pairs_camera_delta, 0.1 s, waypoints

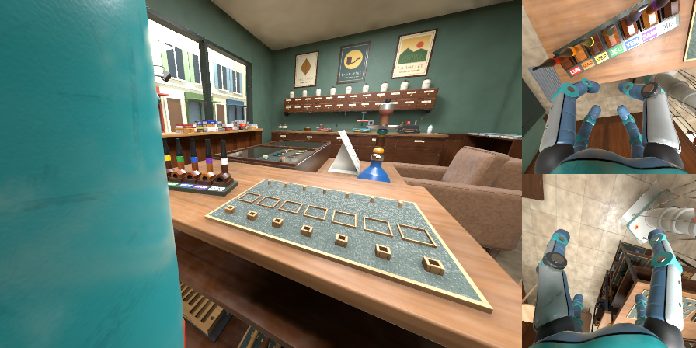R 382 -2 -218, 0 96 29, -53 -25 81, 126, tips 0 -73 123, 72 0 123, 0 72 123, -72 0 123. L -334 -167 481, 1 96 29, 100 -4 8, 40, tips 0 27 123, 27 0 123, 0 -27 123, -27 0 123. Base. Head 58 16. Camera 1065, 0 -96 -28

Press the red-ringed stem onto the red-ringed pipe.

done
